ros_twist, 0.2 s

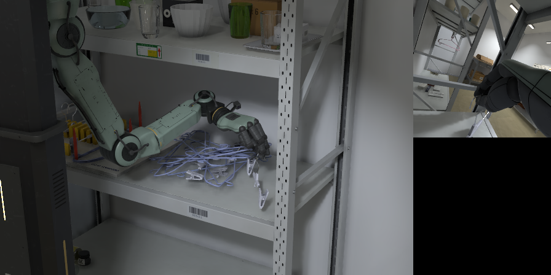R 493 -422 157, -8 -59 -80, -50 -67 55, 0, tips 20 51 148, 31 62 150, 8 61 150, -14 52 67. Base. Camera -1274 -1101 901, 84 41 -35, 44 -90 -1

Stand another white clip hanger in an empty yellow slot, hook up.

twist: {linear: {x: 0.004, y: -0.048, z: 0.074}, angular: {x: -0.05, y: 0.06, z: -0.01}}
gripper: {position: 0.000}
thumb: {thumb_x: 0.000, thumb_y: 0.000, thumb_z: 0.000}
index: {index_x: 0.003, index_y: 0.006, index_z: 0.003}
middle: {middle_x: 0.000, middle_y: 0.000, middle_z: 0.000}
ring: {ring_x: 0.000, ring_y: 0.000, ring_z: 0.000}
cmd_vel: {linear: {x: 0.000, y: 0.000}, angular: {z: 0.00}}
